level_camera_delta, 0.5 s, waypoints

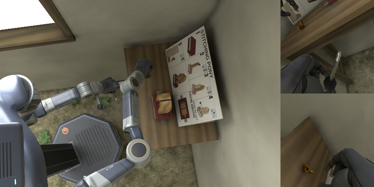R 38 1280 344, 50 87 2, -4 0 100, 16, tips 15 25 124, 15 68 125, 6 44 74, -10 40 66, -21 39 59. L -161 1427 272, 0 100 1, -90 0 -43, 17, tips 15 -24 124, 15 -68 125, 6 -45 63, -10 -43 56, -22 -42 51. Base. Camera 2169, 0 98 18, 100 0 0

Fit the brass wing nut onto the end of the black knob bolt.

R497521508500492499501t500500500i500500500r500500500l500500500 L500500500500500500485t500491498i501508498m500500500r500500500l501501501 B500500500
